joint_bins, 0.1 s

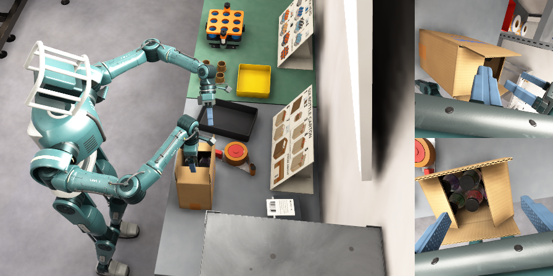R joints 98 15 -81 73 92 -100 57, 531 -42 1180, 7 1 -100, 5 -100 -1, 110. L joints 90 45 -82 78 124 -65 32, 574 133 1179, 14 -73 -67, 1 -67 74, 0. Torso joints 497. Base. Camera 727 -1040 2703, -8 58 -81, 99 12 -2

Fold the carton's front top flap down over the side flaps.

128 118 128 115 130 125 127 255 128 128 128 128 128 128 128 0 128 128 128 128
